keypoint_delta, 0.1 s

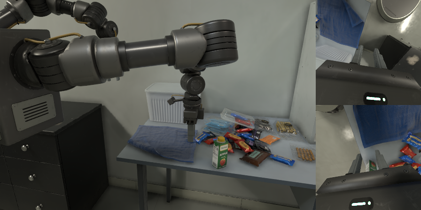R 124 379 765, 1 100 -1, 27 0 96, 40. L -206 186 977, 7 100 -6, -99 7 11, 32. Camera 1197, -1 31 95, 100 2 0

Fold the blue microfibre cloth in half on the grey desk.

R498504500506500512499499488 L506521497510499485510496504
